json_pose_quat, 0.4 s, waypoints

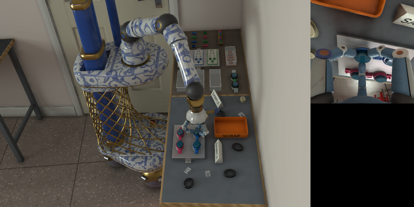R 400 -454 790, 1 1 -100, -32 -95 -2, 30, tips 0 -23 132, 19 10 133, -20 11 132. Base. Camera 450 -1625 2035, -14 73 -67, 99 10 -11
{"arm": {"position": [0.400, -0.454, 0.790], "rotation": [0.007, -0.987, 0.161, -0.006], "gripper": 0.030, "thumb": [0.000, -0.023, 0.132], "index": [0.019, 0.010, 0.133], "middle": [-0.020, 0.011, 0.132]}, "base": [0.000, 0.000, 0.000]}

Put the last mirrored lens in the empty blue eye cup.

{"arm": {"position": [0.400, -0.455, 0.786], "rotation": [0.007, -0.987, 0.162, -0.006], "gripper": 0.014, "thumb": [0.000, -0.020, 0.131], "index": [0.011, 0.008, 0.128], "middle": [-0.013, 0.008, 0.129]}}
